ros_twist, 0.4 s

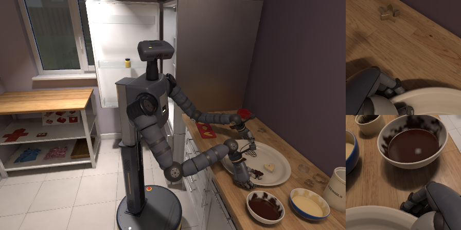R 654 -189 18, 63 33 -70, 5 -92 -39, 58, tips 15 -12 123, 20 62 126, 4 60 125, -12 50 118, -25 51 105. L 687 161 16, 56 -44 -70, -21 -90 39, 0, tips 18 -40 123, 23 -53 123, 5 -50 117, -12 -50 118, -25 -50 106. Base. Camera 434 -1012 764, -22 86 -45, 97 26 2

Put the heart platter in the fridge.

right_twist: {linear: {x: 0.000, y: 0.000, z: 0.000}, angular: {x: 0.00, y: 0.00, z: 0.00}}
right_gripper: {position: 0.050}
right_thumb: {thumb_x: 0.000, thumb_y: 0.025, thumb_z: 0.001}
right_index: {index_x: 0.000, index_y: -0.021, index_z: -0.008}
right_middle: {middle_x: 0.001, middle_y: -0.021, middle_z: -0.014}
right_ring: {ring_x: 0.000, ring_y: 0.000, ring_z: 0.000}
right_little: {little_x: 0.000, little_y: 0.000, little_z: 0.000}
left_twist: {linear: {x: 0.000, y: 0.000, z: 0.003}, angular: {x: 0.00, y: 0.00, z: 0.00}}
left_gripper: {position: 0.000}
left_thumb: {thumb_x: 0.000, thumb_y: 0.000, thumb_z: 0.000}
left_index: {index_x: 0.000, index_y: 0.000, index_z: 0.000}
left_middle: {middle_x: 0.000, middle_y: 0.000, middle_z: 0.000}
left_ring: {ring_x: 0.000, ring_y: 0.000, ring_z: 0.000}
left_little: {little_x: 0.000, little_y: 0.000, little_z: 0.000}
cmd_vel: {linear: {x: 0.000, y: 0.000}, angular: {z: 0.000}}
